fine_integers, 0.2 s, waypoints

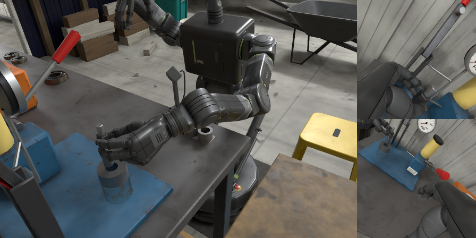R 434 -57 327, 0 0 -100, 100 0 0, 96, tips 15 -12 123, 21 106 124, 4 106 125, -13 107 122, -28 104 102. L 820 189 198, 41 -87 -26, -91 -42 0, 17, tips 15 -24 125, 24 -56 125, 6 -57 126, -10 -43 56, -22 -42 51. Camera 1073 603 566, -64 -52 -57, -60 80 -5
43350,-5679,32719,-22219,-22205,34,9600,1492,-1201,12307,2112,10563,12425,394,10631,12533,-1256,10666,12163,-2815,10434,10224,82014,18934,19809,17563,-11233,13443,1721,1506,-2411,12477,2437,-5584,12527,629,-5680,12557,-1021,-4287,5590,-2202,-4221,5073

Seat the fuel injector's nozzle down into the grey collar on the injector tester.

43342,-5722,32716,-22216,-22217,10,9600,1492,-1200,12307,2112,10562,12425,393,10631,12533,-1256,10666,12164,-2815,10434,10224,81694,19002,19215,17552,-10886,13209,291,1831,-4529,11939,2200,-4578,12139,559,-4741,12122,-1057,-4235,5571,-2163,-4221,5062
